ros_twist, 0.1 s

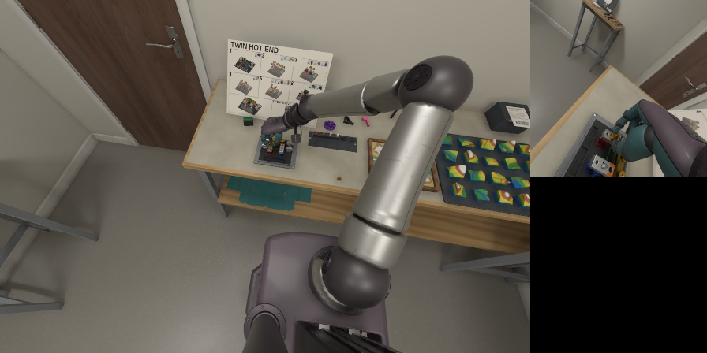R 523 214 84, 0 3 -100, 6 100 3, 3, tips 10 34 124, 19 58 125, 6 45 74, -9 40 66, -21 40 59. Base. Camera 7 163 791, 46 7 -88, 14 -99 0

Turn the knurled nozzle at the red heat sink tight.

twist: {linear: {x: 0.000, y: 0.000, z: 0.000}, angular: {x: 0.00, y: 0.00, z: 0.00}}
gripper: {position: 0.000}
thumb: {thumb_x: 0.015, thumb_y: 0.002, thumb_z: 0.000}
index: {index_x: 0.000, index_y: 0.000, index_z: 0.000}
middle: {middle_x: 0.000, middle_y: 0.000, middle_z: 0.000}
ring: {ring_x: 0.000, ring_y: 0.000, ring_z: 0.000}
little: {little_x: 0.000, little_y: 0.000, little_z: 0.000}
cmd_vel: {linear: {x: 0.000, y: 0.000}, angular: {z: 0.00}}
